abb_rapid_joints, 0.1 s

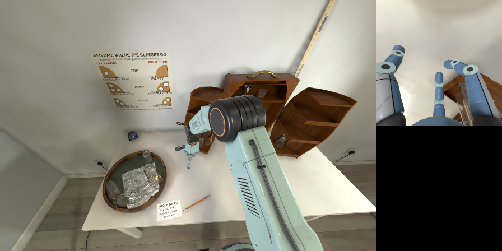R joints -17 44 94 1 34 28, 518 168 83, 3 5 -100, 98 -20 2, 63, tips 0 -81 146, 17 10 147, -16 10 147. Torso joints 306. Base. Head -3 43. Camera 53 206 784, 73 -4 -68, -5 -100 0
MoveAbsJ [-16.6,44.2,93.7,0.7,34.2,27.6], vmax, fine, tool0;
g_MoveTo 63.4;
Set_thumb [0.0,-81.1,146.1];
Set_index [16.6,9.5,146.7];
Set_middle [-16.3,9.5,147.1];
Set_torso [305.8];
Set_base [0.0,0.0,0.0];
Set_head [-2.8,42.9];

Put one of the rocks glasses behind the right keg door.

MoveAbsJ [-21.5,47.7,85.3,1.8,43.6,40.1], vmax, fine, tool0;
g_MoveTo 63.5;
Set_thumb [0.0,-81.2,146.1];
Set_index [16.5,10.4,146.4];
Set_middle [-16.3,9.4,147.1];
